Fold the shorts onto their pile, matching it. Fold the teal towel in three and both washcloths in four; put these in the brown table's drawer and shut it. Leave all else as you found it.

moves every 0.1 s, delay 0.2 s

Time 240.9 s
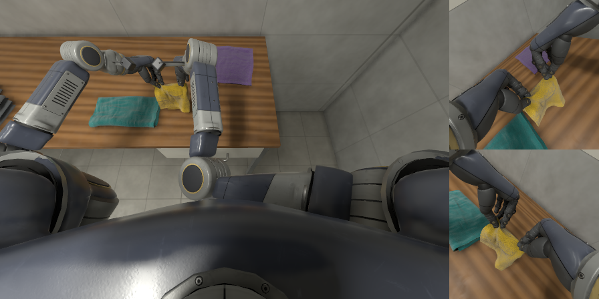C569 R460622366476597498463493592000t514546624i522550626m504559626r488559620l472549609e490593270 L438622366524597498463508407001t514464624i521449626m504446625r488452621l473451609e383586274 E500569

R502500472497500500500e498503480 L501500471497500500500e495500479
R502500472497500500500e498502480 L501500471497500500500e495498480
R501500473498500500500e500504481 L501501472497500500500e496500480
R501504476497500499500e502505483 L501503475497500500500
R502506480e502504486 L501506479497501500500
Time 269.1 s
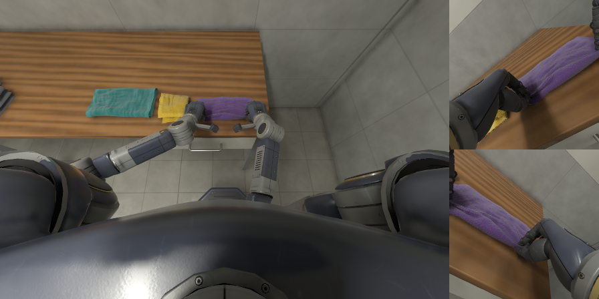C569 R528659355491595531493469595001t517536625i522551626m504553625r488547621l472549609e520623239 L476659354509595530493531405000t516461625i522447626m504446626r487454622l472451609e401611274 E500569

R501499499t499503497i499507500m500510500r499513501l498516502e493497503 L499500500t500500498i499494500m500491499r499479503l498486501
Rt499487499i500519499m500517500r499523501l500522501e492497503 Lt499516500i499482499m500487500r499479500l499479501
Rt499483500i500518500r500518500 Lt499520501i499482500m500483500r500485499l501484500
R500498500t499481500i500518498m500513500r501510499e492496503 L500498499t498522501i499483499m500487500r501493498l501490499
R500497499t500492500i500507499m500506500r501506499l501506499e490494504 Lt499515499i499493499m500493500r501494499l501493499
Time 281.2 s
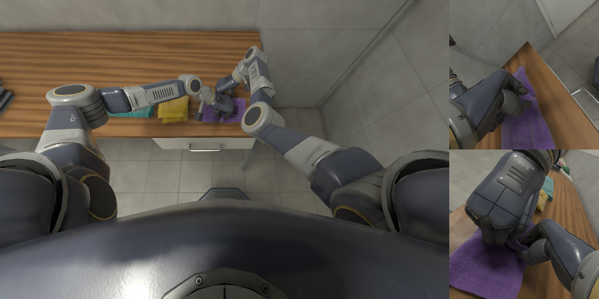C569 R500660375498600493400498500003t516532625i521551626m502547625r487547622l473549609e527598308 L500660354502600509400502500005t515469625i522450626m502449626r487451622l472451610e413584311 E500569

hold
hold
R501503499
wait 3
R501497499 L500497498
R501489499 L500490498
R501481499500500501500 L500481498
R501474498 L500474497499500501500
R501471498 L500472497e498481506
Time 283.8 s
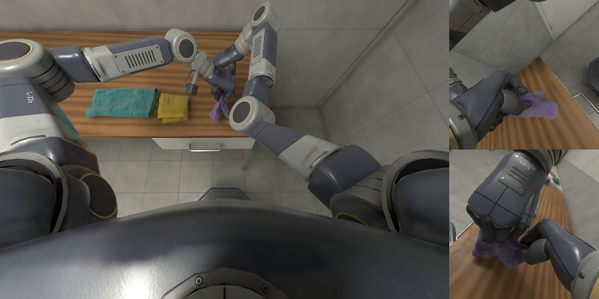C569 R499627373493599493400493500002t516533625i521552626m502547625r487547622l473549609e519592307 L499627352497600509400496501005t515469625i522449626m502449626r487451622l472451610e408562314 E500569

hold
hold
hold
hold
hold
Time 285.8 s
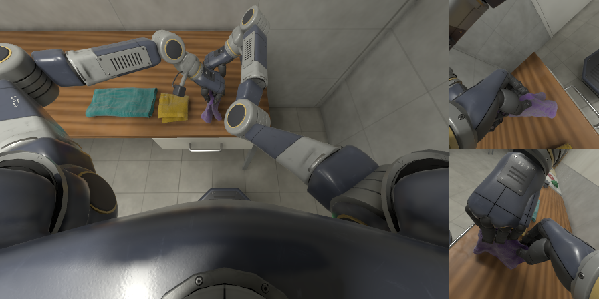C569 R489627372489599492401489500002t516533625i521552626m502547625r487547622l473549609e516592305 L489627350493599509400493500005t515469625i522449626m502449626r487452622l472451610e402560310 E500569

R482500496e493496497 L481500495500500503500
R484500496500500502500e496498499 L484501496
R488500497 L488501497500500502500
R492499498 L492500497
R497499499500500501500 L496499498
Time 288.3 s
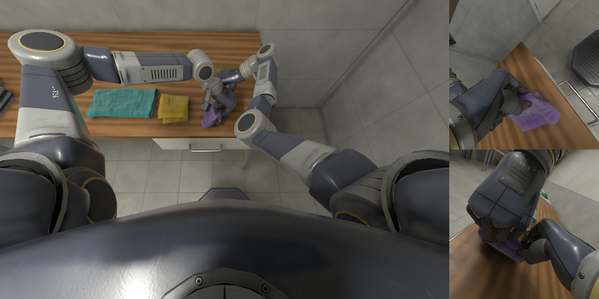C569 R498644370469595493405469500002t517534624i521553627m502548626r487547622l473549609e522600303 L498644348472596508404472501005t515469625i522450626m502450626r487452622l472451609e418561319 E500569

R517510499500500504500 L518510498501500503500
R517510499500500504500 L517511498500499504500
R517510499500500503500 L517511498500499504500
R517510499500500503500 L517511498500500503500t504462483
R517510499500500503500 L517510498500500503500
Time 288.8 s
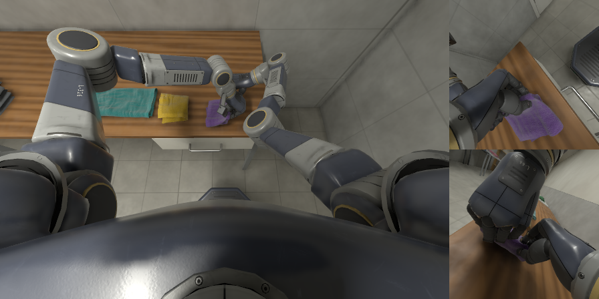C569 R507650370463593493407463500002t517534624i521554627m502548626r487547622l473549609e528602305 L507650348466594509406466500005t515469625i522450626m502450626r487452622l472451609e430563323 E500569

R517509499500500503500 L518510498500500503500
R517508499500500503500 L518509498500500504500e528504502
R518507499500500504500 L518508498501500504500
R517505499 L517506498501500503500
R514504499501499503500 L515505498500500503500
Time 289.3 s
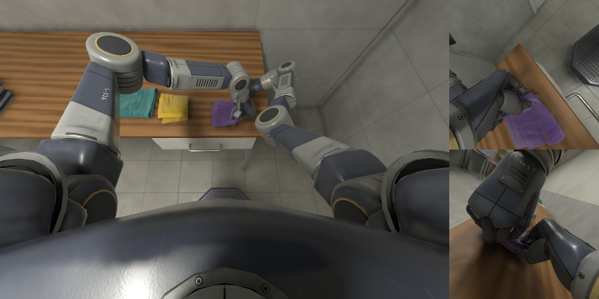C569 R516656370457590493410457501002t517534624i521554627m502548626r487547622l473549609e537603308 L516655348460591508408460500005t515469625i522450626m502450626r487452622l473451609e444566325 E500569

R510503499 L511504498
R508501499500500501500 L508502498500500501500
L504501498
L501500498
R499499499
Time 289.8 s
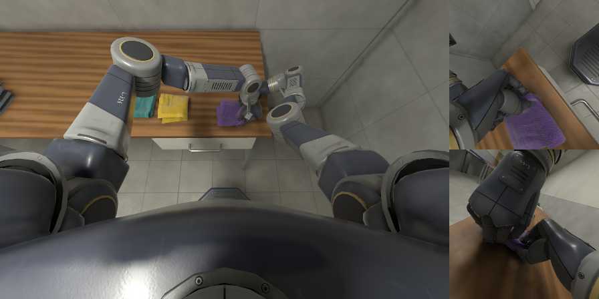C569 R523658370453588493412453500001t517534624i521554627m502548626r487547622l473549609e545602310 L522658348457590509410456501005t515469625i522450626m502450626r487452622l473451609e453568324 E500569

hold
Rt502532486 Lt504463485
Rt501522491i499485494m502497497r499507501l498505501 Lt503473490i498511495m502503497r500495501l499495501
R499498499t499502498i500504499m501512500r499515501l497518501 Lt501494498i499492500m501490500r500488501l498483501
Rt498488500i499517499m500521500r500523500l498523500 Lt500509500i499482501m500480500r500478500l500476500
Rt497485500i499517498m501522499r500517500l501521499 L499499499t500512499i500479499m501483499r500484499
Rt498484500i498516497m502517499r501508499l502511499 Lt500514499i500482498m502485498r501491499l501490499
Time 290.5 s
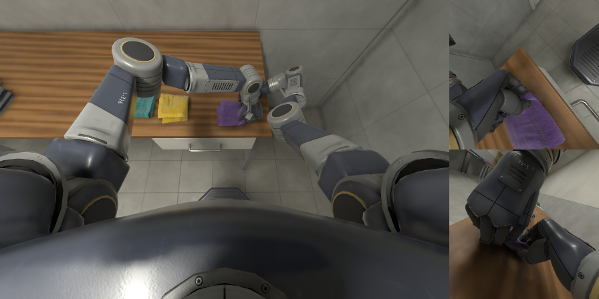C569 R523658370453588493412453500006t517535624i523558627m503554625r487556623l470559611e545602310 L522658348457590509410456501009t515468625i521445626m503444626r487444623l471442611e454569324 E500569

Rt500493500i499507499m502507499r501506499l502505499 Lt500506500i500491499m502494500r501494499l501495499
Rt500499500i499501500m501502500 Lt500501500i500498500
Rr500504500 Lm500500501r500496500
L500498499i500502500
R500498498 Lt500499500
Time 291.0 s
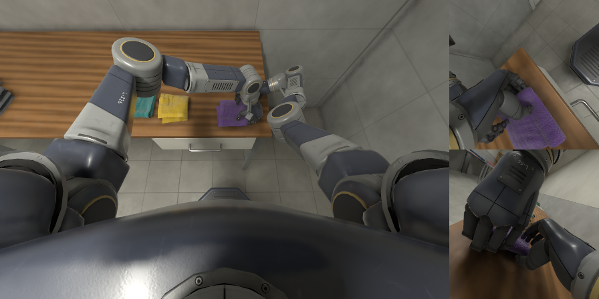C569 R523658370453588493412453500039t515520624i521574625m504573625r488572621l472575609e545602310 L522658348457590509410456501039t515480624i521426625m505427626r488428621l473425609e454568324 E500569

hold
R499498499
R499498499 L499498499
hold
R499498498
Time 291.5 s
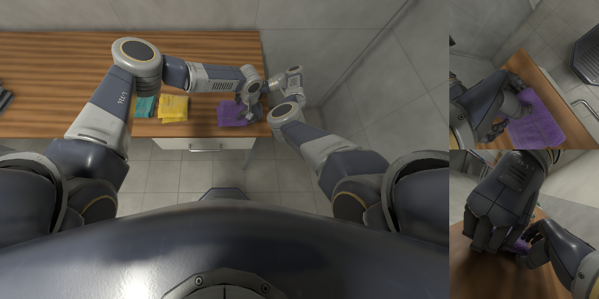C569 R523657370453588493412453500037t515521624i520573625m504573625r487573622l473575609e545602310 L523657348457590509410456501037t515479624i521427625m504427626r487427622l473425609e454568324 E500569

R499497498 L500498499
hold
hold
R500498498 L499498499
hold
R499498499
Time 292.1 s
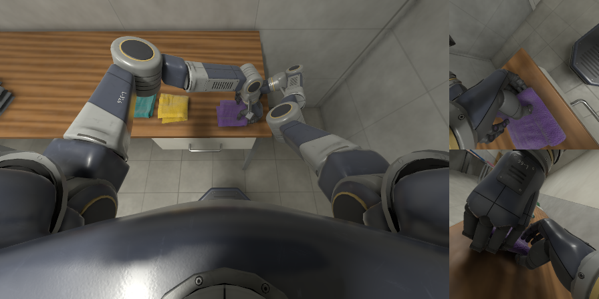C569 R523657370453588493412453500037t515521624i520573625m504573625r487573622l473575609e545602310 L523657348457590509410456501037t515479624i521427625m504427626r487427622l473425609e454568324 E500569

R499498499
L500499499
hold
hold
L499499499
hold
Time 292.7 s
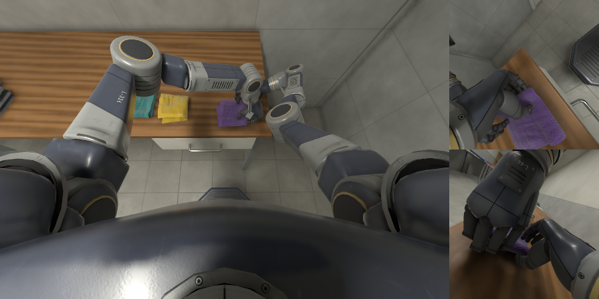C569 R523656370453588493412453500037t515521624i520573625m504573625r487573622l473575609e544602310 L523656348457590509410456501037t515479624i521427625m504427626r487427622l473425609e454568324 E500569

hold
hold
L498499499
R499498498
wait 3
R502493499 L505493499
R506485499500500499500 L509486498500500499500e507492501
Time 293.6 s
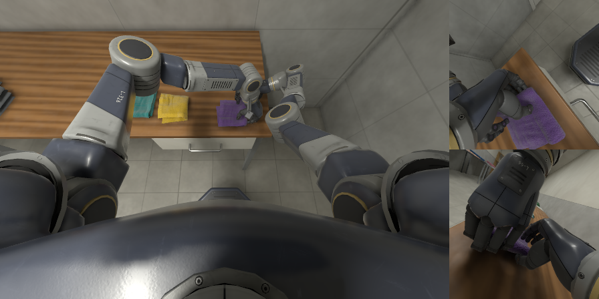C569 R522656370453588493412453500037t515521624i520573625m504573625r487573622l473575609e544602310 L522656348457590509410456501037t515479624i521427625m504427626r487427622l473425609e453568324 E500569

R510479498500501497500 L510480498500499497500
R512476498500502496500 L506476498500498496500
R514476499500505496500 L496476498500496494500
R515479499500508495500e491497499 L485479498500495492500
R515481498500509495500 L476480497500494490500
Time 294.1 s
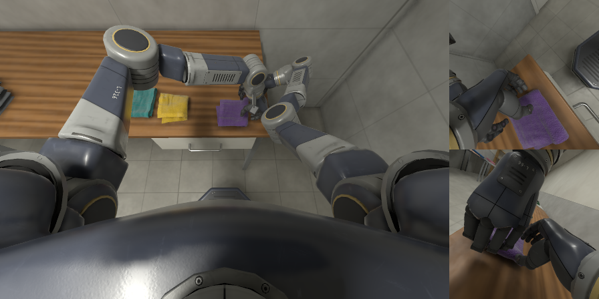C569 R527647370457590494410457502037t515521624i520573625m504573625r487573622l473575609e540601309 L526647347460591508408460499037t515479624i521427625m504427626r487427622l473425609e453563325 E500569

R515481498500510495500 L470482496500493490500
R516484498499510495500 L467485496499493491500e453493492
R515487499499510495500 L467486497499493492500
R514489499499510494500 L469489497500491493500
R512491499499512494500 L471492498500488494500
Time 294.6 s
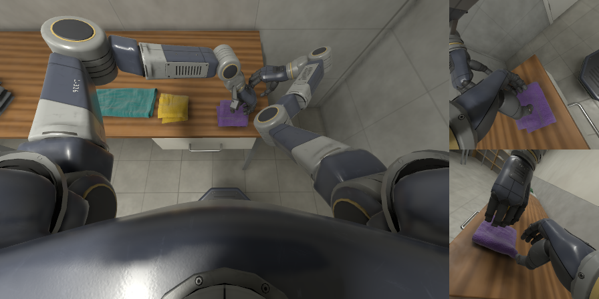C569 R537638370465594500408465518037t515521624i520573625m504573625r487573622l473575609e536602308 L514638346476597504404476488037t515479624i521427625m504427626r487427622l473425609e430558323 E500569

R511493498498513494500e496503497 L471493499500486495500e469493485
R510494497497513493500e492502496 L472494500501485496500e472490485
R510494496497513493500e490501495 L472495500501485496500e474491484
R510494496498513493500 L472495500501484496500
R509495496498513493500 L471495500501484496500
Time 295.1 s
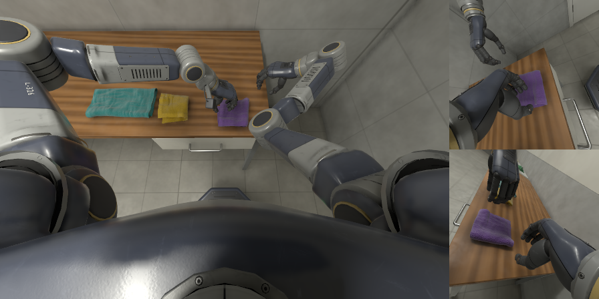C569 R544633370477597504411477540037t515521624i520573625m504573625r487573622l473575609e532603305 L498633346487599501407488465037t515479624i521427625m504427626r487427622l473425609e410554315 E500569

R508495495497514494500 L471496500501485497500
R508496494497514494500 L470496501501485497500
R507497494497513493500 L471497501500485496500e479497479
R506498495498512494500 L474498501500486496500
R505498495498510495500 L477499501501488498500
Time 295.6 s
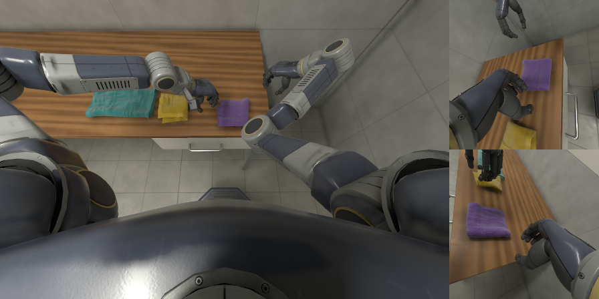C569 R549631368490599503423490563037t515521624i520573625m504573625r487573622l473575609e527606301 L482631347494600500421495439037t515479624i521427625m504427626r487427622l473425609e395551304 E500569

R504499495498508496500 L482499501501491498500
R503499497499506497500 L487499501500494498500
L494500500500497499500
L499500499
hold
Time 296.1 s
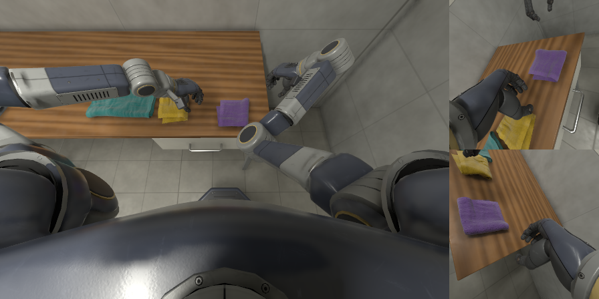C569 R552630366500600500435499576037t515521624i520573625m504573625r487573622l473575609e524608297 L470631348500600500435500424037t515479624i521427625m504427626r487427622l473425609e387552294 E500569

R501500498 L501499499500500501500
hold
hold
hold
hold
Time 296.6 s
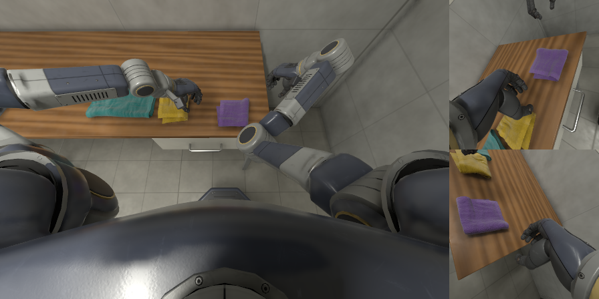C569 R552630365500600500436500577037t515521624i520573625m504573625r487573622l473575609e524608297 L470631348500600500435500424037t515479624i521427625m504427626r487427622l473425609e387552294 E500569

R501500500
L502500499
R501500499
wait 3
B497500500
B490499500
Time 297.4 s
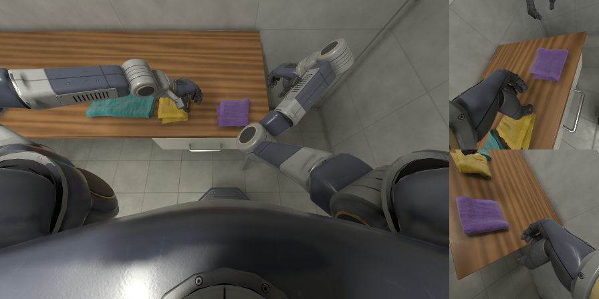C569 R552631365500600500436500577037t515521624i520573625m504573625r487573622l473575609e524608297 L470631348500600500435500424037t515479624i521427625m504427626r487427622l473425609e387552294 E500569

B480498500
B469497500
B459496500
B451495500
B445494500
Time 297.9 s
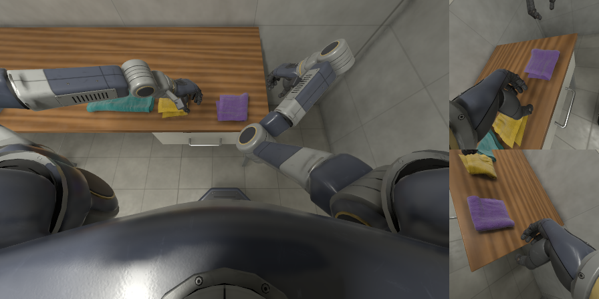C569 R552631364500600500436500577037t515521624i520573625m504573625r487573622l473575609e524608298 L470631347500600499435500424037t515479624i521427625m504427626r487427622l473425609e387552295 E500569

B440494501
B437494501
B435494500
B436494500
B438494500
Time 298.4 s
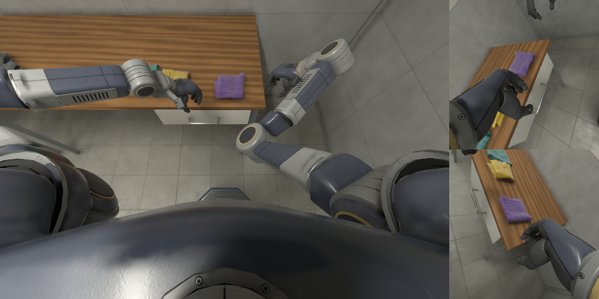C569 R552631365500600500436500577037t515521624i520573625m504573625r487573622l473575609e524608300 L470631348500600500435500424037t515479624i521427625m504427626r487427622l473425609e387552297 E500569

B442494500
L501500501 B447494500
B454495500
B462496500
B472498500
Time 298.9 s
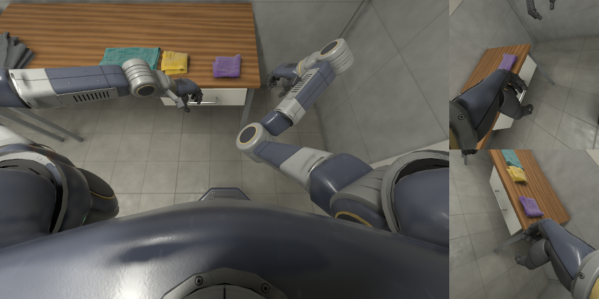C569 R552631366500600500436500577037t515521624i520573625m504573625r487573622l473575609e524608301 L470631349500600500435500424037t515479624i521427625m504427626r487427622l473425609e387552298 E500569

B482499500
hold
hold
hold
hold
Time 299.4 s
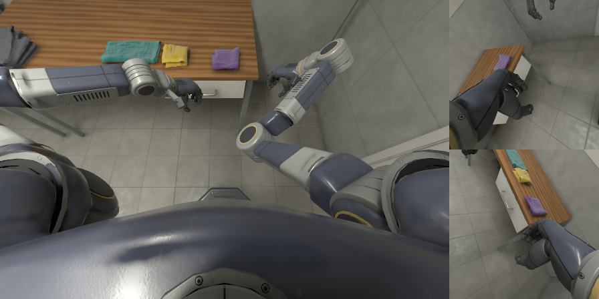C569 R552631366500600500436499577037t515521624i520573625m504573625r487573622l473575609e524608298 L470631349500600500435500424037t515479624i521427625m504427626r487427622l473425609e388552296 E500569

hold
hold
hold
hold
hold
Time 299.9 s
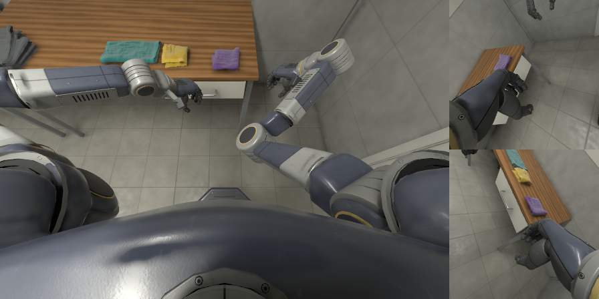C569 R552631365500600500436500577037t515521624i520573625m504573625r487573622l473575609e524608297 L470631348500600500435500424037t515479624i521427625m504427626r487427622l473425609e387552294 E500569

hold
hold
R500502498e500503501 L501502498e501504501
R500509498e500509501 L500509499e501510501
R501516499e501516501 L500516499e501517501
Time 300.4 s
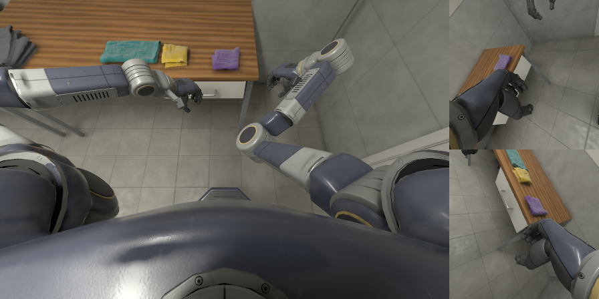C569 R552631365500600500436500577037t515521624i520573625m504573625r487573622l473575609e524608297 L470631348500600500435500424037t515479624i521427625m504427626r487427622l473425609e387552294 E500569

R501522500e501521500 L501522499e501522501
R501527500e501523498 L501526499e501526502
R500524499e501521499 L501523499e501524501
R500519498e500520500 L501519499e501520501
R501519499e500520501 L500519499e501520501
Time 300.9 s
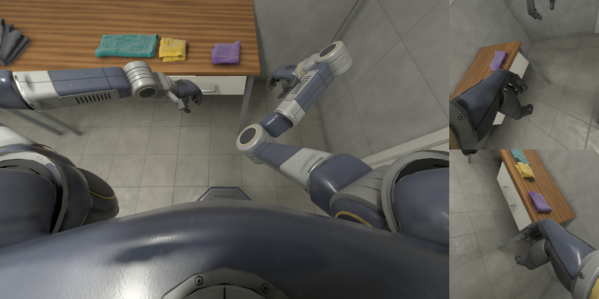C569 R552633365500600500436500577037t515521624i520573625m504573625r487573622l473575609e524608296 L470633348500600500435500424037t515479624i521427625m504427626r487427622l473425609e387552294 E500569

R501519499e501520501 L500519499e501520501
R501519499e501519501 L501519499e501520501
R501519499e500519501 L501519499e501520501
R500519499e500519501 L501519499e501520501
R500518499e500519501 L500518499e500519501
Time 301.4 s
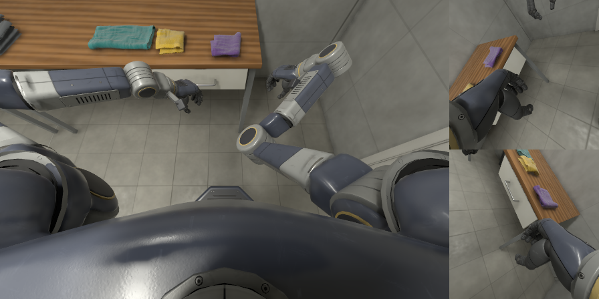C569 R553633365500600500436500577037t515521624i520573625m504573625r487573622l473575609e524608296 L470632348500600500435500424037t515479624i521427625m504427626r487427622l473425609e387553294 E500569

R500514499e500518503 L500514499e500516500
R501508499e500512504 L501508499e500510500
hold
hold
R500500499
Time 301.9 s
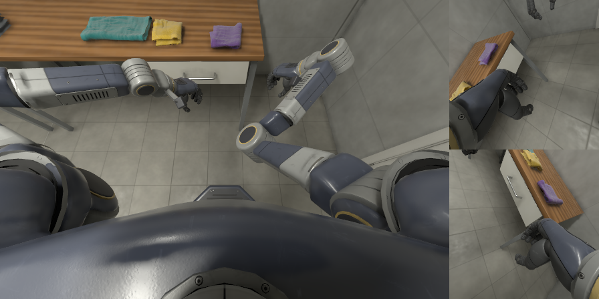C569 R553630365500600500436500577037t515521624i520573625m504573625r487573622l473575609e524608297 L470630348500600500435500424037t515479624i521427625m504427626r487427622l473425609e387552294 E500569

hold
hold
L500501504502497499500t500499500m500501500r500503500l500503500
L500501509505494498500t501491499i500504500m500503499
L501501515508491496500t500497500i500502500m500504500
L501502520509489495500t501491498i500504499m500503499
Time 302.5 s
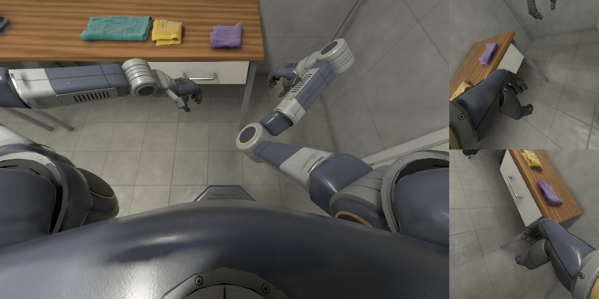C569 R552631365500600500436500577037t515521624i520573625m504573625r487573622l473575609e524608297 L470631349501600501437501422037t515479624i521427625m504427626r487427622l473425609e387553294 E500569

L501503522510488495500t501482495i500509498m500506499
L501504523510488495500t500502500i500500501m499500500e504541495
L501505524510488496500i500498501m500499501e508541496
L501505525510488496500e511543495
L501506525510488495500m500499500e514544494
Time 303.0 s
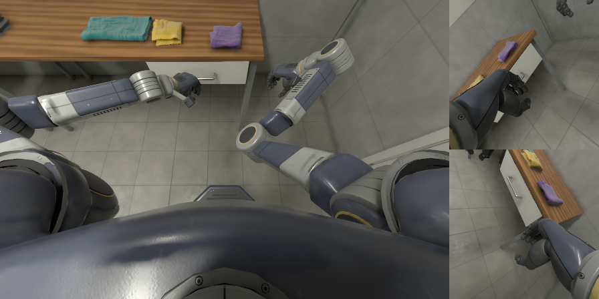C569 R552631365500600500436500577037t515521624i520573625m504573625r487573622l473575609e524608297 L470632361508598518455520413014t516463621i521435624m504433624r487430622l473428609e387572291 E500569

L501507525510488495500e518543494
L501509526510489497500e521537497
L500511528509491499500
L501513529508492499500
L501516529508492499500
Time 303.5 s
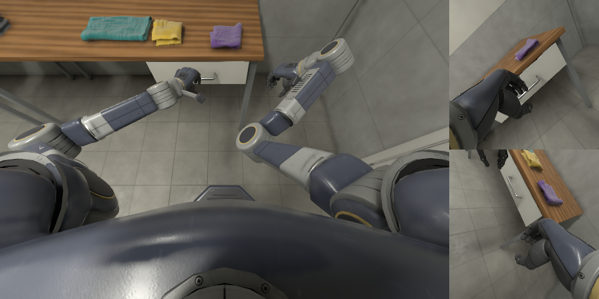C569 R552631365500600500436500577037t515521624i520573625m504573625r487573622l473575609e524608297 L471636377509592537478538410030t515475624i521431625m504431625r487430622l473428609e395594289 E500569

L501519530508492499500
L501520530507492499500e530520507
L501520528507492500500e529514509
L501518525506493500500
L502514519505496499500
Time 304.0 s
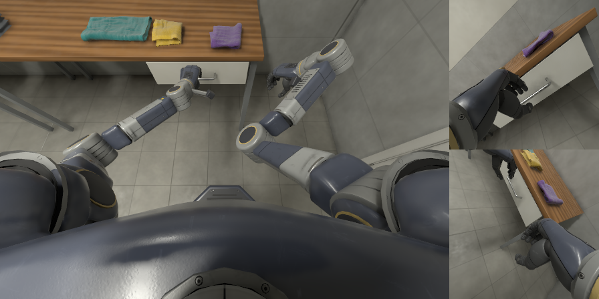C569 R552631365500600500436500577037t515521624i520573625m504573625r487573622l473575609e524608297 L471646394504586550492551414030t515475624i521431625m504431625r487430622l473428609e410608290 E500569

L501510513504497500500
L500504507
L500500502501499500500
hold
hold
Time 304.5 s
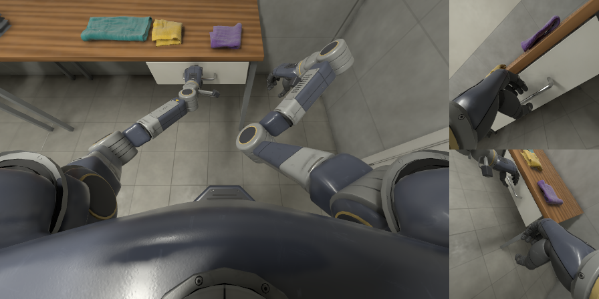C569 R552631365500600500436500577037t515521624i520573625m504573625r487573622l473575609e524608297 L471654404500582557499557418030t515475624i521431625m504431625r487430622l473428609e420612294 E500569

hold
hold
L500498499
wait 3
L500501501
L500504503
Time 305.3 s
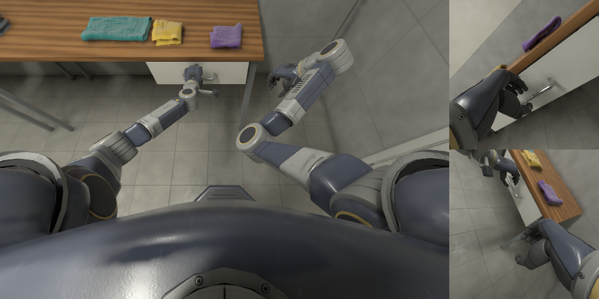C569 R552631365500600500436500577037t515521624i520573625m504573625r487573622l473575609e524608297 L471653404500582557500557418030t515475624i521431625m504431625r487430622l473428609e420612294 E500569

L500506504
L500507505
L500507506
L500508506
L500508506
